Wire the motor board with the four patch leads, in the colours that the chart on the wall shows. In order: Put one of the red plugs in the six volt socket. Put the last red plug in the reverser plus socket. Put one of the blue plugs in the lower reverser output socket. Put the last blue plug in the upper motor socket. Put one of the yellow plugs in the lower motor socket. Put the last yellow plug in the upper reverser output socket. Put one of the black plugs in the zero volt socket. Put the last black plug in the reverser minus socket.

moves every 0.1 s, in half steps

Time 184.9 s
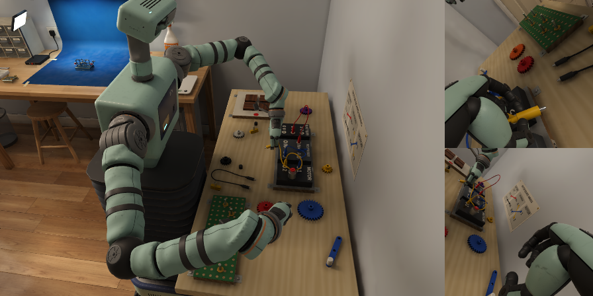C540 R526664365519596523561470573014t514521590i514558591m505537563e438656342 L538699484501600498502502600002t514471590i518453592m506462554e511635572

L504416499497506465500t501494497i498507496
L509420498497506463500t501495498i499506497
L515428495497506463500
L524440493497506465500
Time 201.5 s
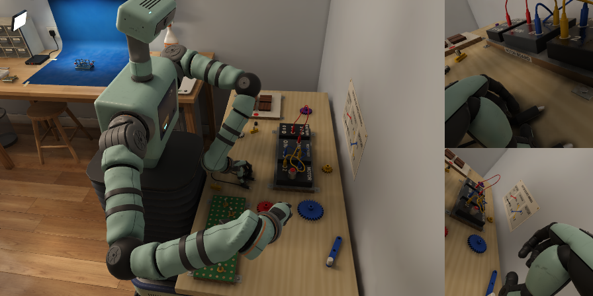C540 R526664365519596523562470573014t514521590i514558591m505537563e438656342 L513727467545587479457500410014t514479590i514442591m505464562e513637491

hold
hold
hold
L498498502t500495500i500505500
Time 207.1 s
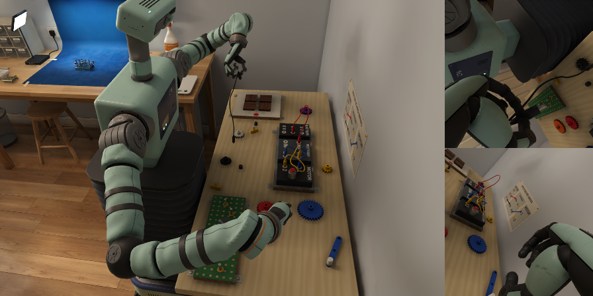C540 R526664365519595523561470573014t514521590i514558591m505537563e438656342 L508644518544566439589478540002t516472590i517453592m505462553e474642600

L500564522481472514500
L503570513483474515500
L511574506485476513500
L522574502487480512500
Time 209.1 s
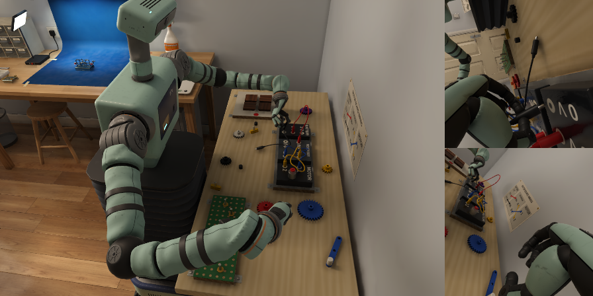C540 R526664365519596523562470573014t514521590i514558591m505537563e438656342 L556706521551561440574503567002t516472590i516453592m505462553e483675581

Lt501495498i499505497
hold
hold
Li501505497
L500498500
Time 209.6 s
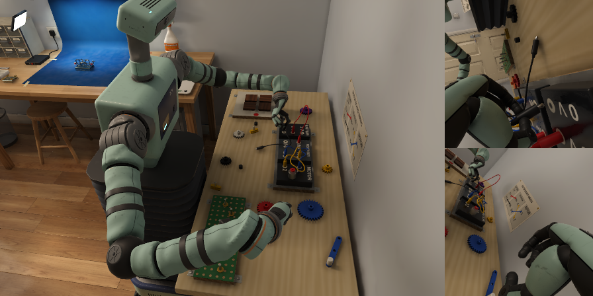C540 R526664365519596523562470573014t514521590i514558591m505537563e438656342 L556705521551561440574503567002t517472591i515453592m505462553e483675581

hold
hold
hold
L498500500505508495500
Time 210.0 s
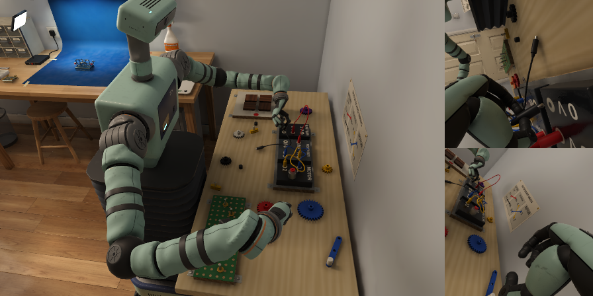C540 R526664365519596523562470573014t514521590i514558591m505537563e438656342 L556706521551561440575502566002t517472591i515453592m505462553e483675581

L498502500509514487500
L500504502
L500506502503502496500
L498506502
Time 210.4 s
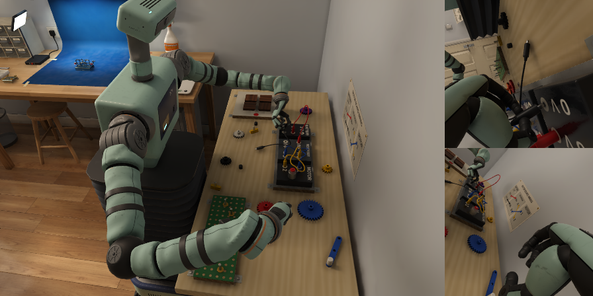C540 R526664365519596523562470573014t514521590i514558591m505537563e438656342 L557707521551561440578496562002t517472591i515453592m505462553e485674581

L498504502
L495502503
L493500507t500494498i501506497
L494500507t500493497i501507496
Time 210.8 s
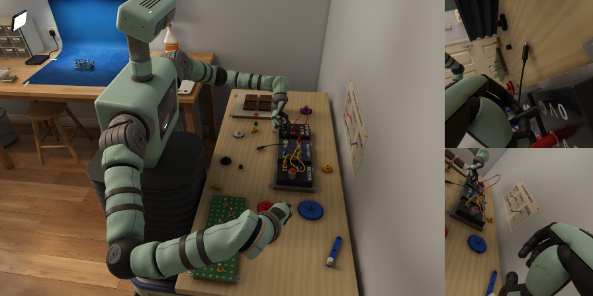C540 R526664365519596523562470573014t514521590i514558591m505537563e438656342 L556708522551561440578496562002t516472590i515453592m505462553e484674582

L497500505t501492497i502508496
Lt501491496i502509495
Lt501490495i502510494
Lt501489495i501511493
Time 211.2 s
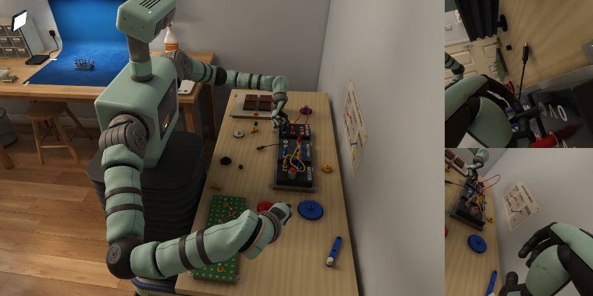C540 R526664365519596523562470573014t514521590i514558591m505537563e438656342 L556708522551561440578496562002t516472590i517453592m505462553e484674582

L499500504
Lt501490495
hold
hold
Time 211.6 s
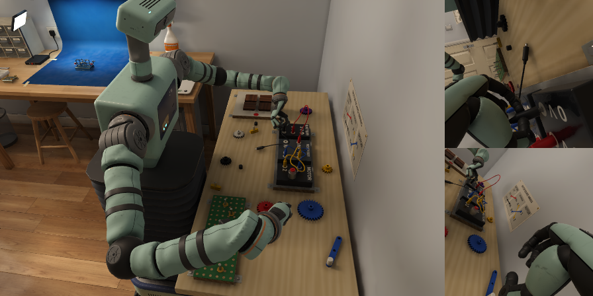C540 R526664365519596523562470573014t514521590i514558591m505537563e438656342 L556708522551561440578496562002t515472590i517452592m505462553e484674582

hold
hold
L501502504t502487494i501515490
L501504504500500502500t503478486i503522481m500500501
L503508505494500507500t505472479i506526474
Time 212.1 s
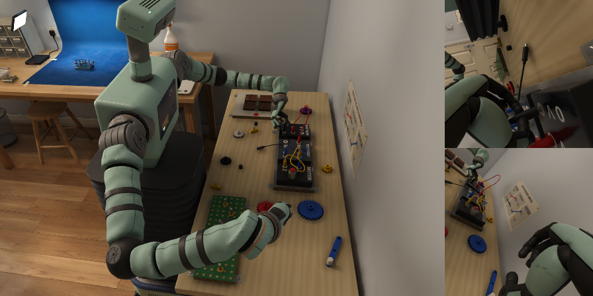C540 R526664365519595523561470573014t514521590i514558591m505537563e438656342 L556709522550561439578498562001t515471590i516453592m505462553e484674582

L505512507489500512500
L505516507489500516500m500500499
L505522507489500516500i508527474
L507522507486500518500
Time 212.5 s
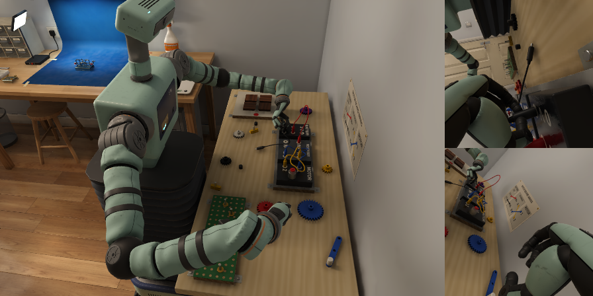C540 R526664365519595523561470573014t514521590i514558591m505537563e439656342 L556711523543560433578513561000t513469589i515451592m505462553e487674579

L507526507488500518500t506474479
L505524505494500511500
L503516505
L499506504506498493500
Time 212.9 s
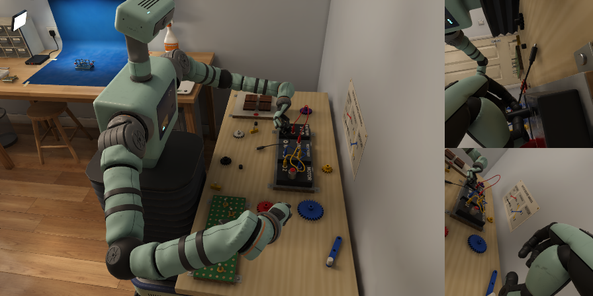C540 R526664365519595523561470573014t514521590i514558591m505537563e439656342 L557712523540560431577520561000t511467588i515449592m505462553e490675576

L498500502511498488500t508477482i508530474
L498498502506500491500
hold
L500500502500500498500t507476480
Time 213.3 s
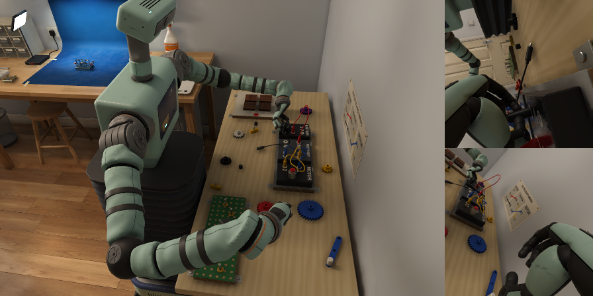C540 R526664365519596523562470573014t514521590i514558591m505537563e439656342 L557712523543561433578513562000t512467589i515449592m505462553e488675578

hold
L498500502t507477482i508529476
L494496499t506480485i507527480
L491494496t506482487i506525482
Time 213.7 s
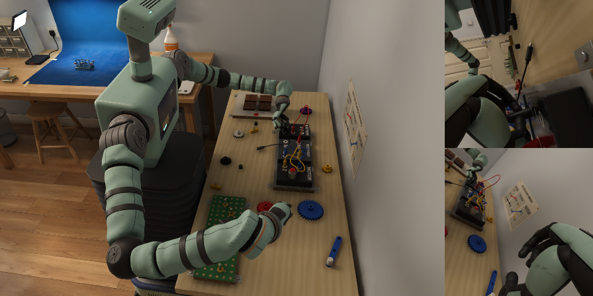C540 R526664365519596523562470573014t514521590i514558591m505537563e439656342 L556712523543561433578512562000t512469590i515451592m505462553e487675578

L493494496t505483488i505523484e496508497
L494496499i505520486
L498506502t504482488i504519487
L500514502t504483489i504518488
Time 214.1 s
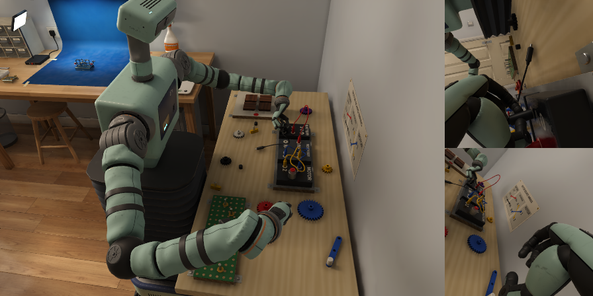C540 R526664365519596523561470573014t514521590i514558591m505537563e438656342 L556712522543560433578512562000t512470590i515452593m505462553e486676578

L500516502i504518488
L500512502t505484490
L500504500t506484491i504517489
L498496498
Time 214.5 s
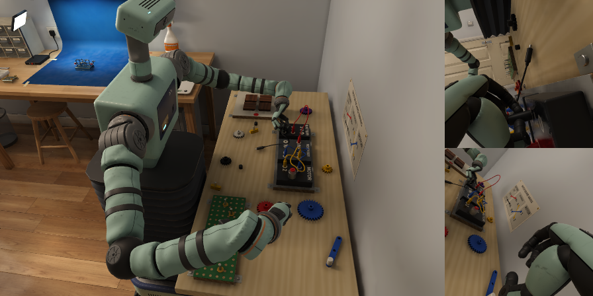C540 R526664365519596523561470573014t514521590i514558591m505537563e439656342 L556712522543561433578512562000t511470589i515452593m505462553e487676578

L496496497
hold
L498498500
hold
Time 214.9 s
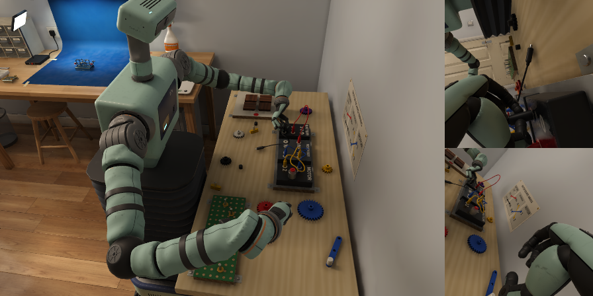C540 R526664365519596523562470573014t514521590i514558591m505537563e438656342 L556712522543561433578512562001t512471590i515453592m505462553e486676578

R497498504500498500500 L498498500t504487493i503512493
R499504524 Lt501495498i501505498
R501510547498496502500 Lt500501500i500499500
R501516574497494504500 L498498500t500501500
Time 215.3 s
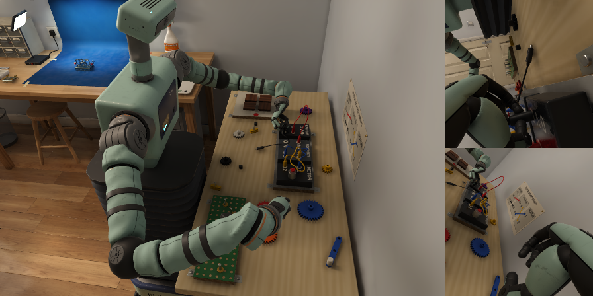C540 R526666372517596522560472575014t514521590i514558591m505537563e439657343 L555712522543561433578512562003t511472590i515452593m505462553e486676579

R503522595497492504500 L498496500t500502500i500498500
R503524605495490503500 L495490505t500502500i500498500
R501520606495490503500 L491478513t500506500i499493499m500500501
R501516606497490504500e545518521 L488460520t501509501i499491499m500501505
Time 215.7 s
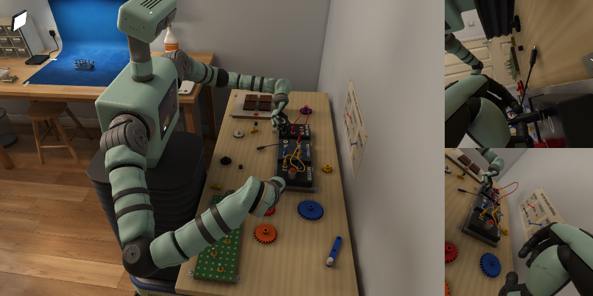C540 R527672395513597519555477580014t514521590i514558591m505537563e445660345 L555709524543561433578512562009t511476590i515447592m505462553e485675580

R501514606497490504500e554522527 L485442523t502505500m500502506
R500512608497490504500e559518530 L487428522m500501506
R502510609497490504500e562514535 L492422521t502499500i500499500m500500505
R503506607497490505500e567510540 L498418522m500499504
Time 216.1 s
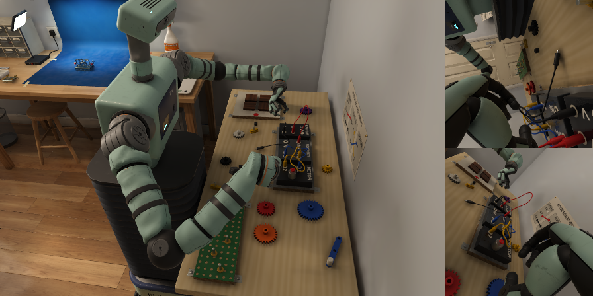C540 R528675419508598518550481585014t514521590i514558591m505537563e457664351 L553693529543561434578512562014t513479590i514442592m505464560e483669586

R503504607497492505500e568508547 L501416523
R502504609497492504500e569508553 L503414525
R500504608495490503500e570506559 L506412530
R501504606495490503500e568506565 L508422538
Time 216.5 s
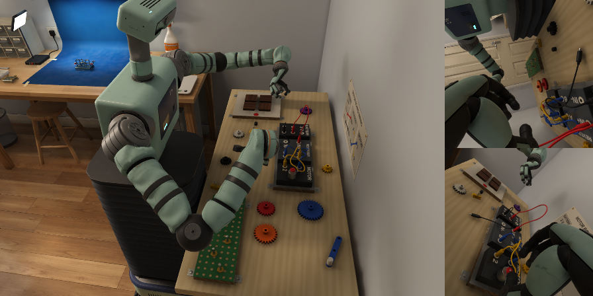C540 R528676443503599514544486589014t514521590i514558591m505537563e473665363 L554675536543561434578512562014t514479590i514442592m505463562e484660590

R503504607497490504500 L512432543
R503506607497490504500 L511444537
R501510604497492504500 L507454526
R500518600497492504500 L502472513
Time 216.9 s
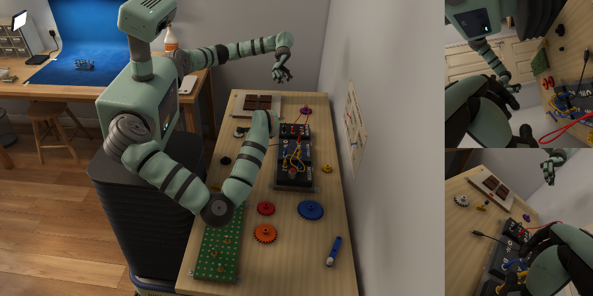C540 R529679466499599511538490592014t514521590i514558591m505537563e486664379 L557664543543561433578513562014t514479590i514442592m505463562e487652592

R501524596497490504500e533512586
R502532592497490504500
R502542590498492502500
R502550588498492502500
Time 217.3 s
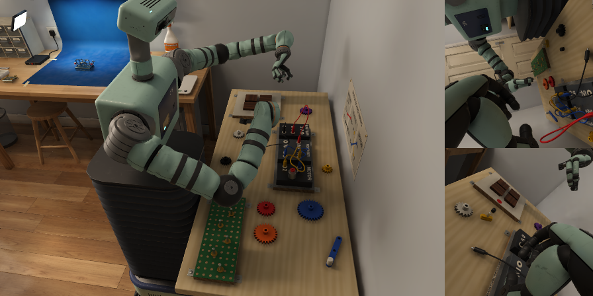C540 R530687487496600508532494595014t514521590i514558591m505537563e493667398 L557664544543561433578513562014t514479590i514442592m505463562e487651592

R501556584497492504500
R501562574497492504500
R501566566497490504500
R500568561497490504500
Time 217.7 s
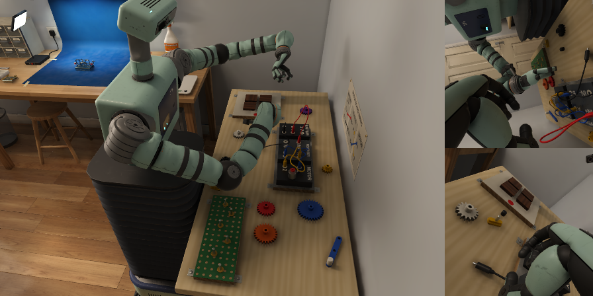C540 R530702504491599505525498597014t514521590i514558591m505537563e493669415 L557664544543561433578513562014t514479590i514442592m505463562e487651592

R501566557496492501500
R499552535498494502500e499492547
R498538510500496502500e505488517
R501520496500498500500e503494505 L496496497
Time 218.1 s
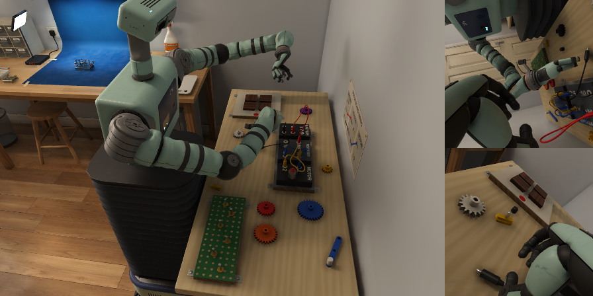C540 R530713510489599502520500598014t514521590i514558591m505537563e492668425 L557664544543561433578513562014t514479590i514442592m505463562e487651592

hold
hold
hold
hold
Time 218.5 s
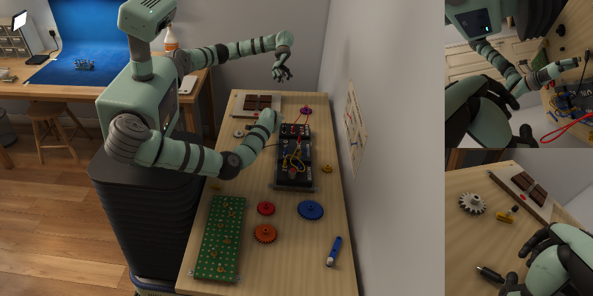C540 R531713510490599502520500598014t514521590i514558591m505537563e492668425 L557664544543561433578513562014t514479590i514442592m505463562e487651592

hold
hold
R497496495 L497498495
hold
hold
